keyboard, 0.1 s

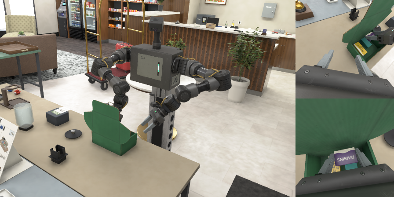R -214 793 1300, -37 76 -54, -83 0 55, 64. L 19 697 1184, -69 71 -15, -20 0 98, 69. Base. Camera 904, 2 40 92, 100 -5 0

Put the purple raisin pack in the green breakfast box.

R> a1 f11 s1 x11
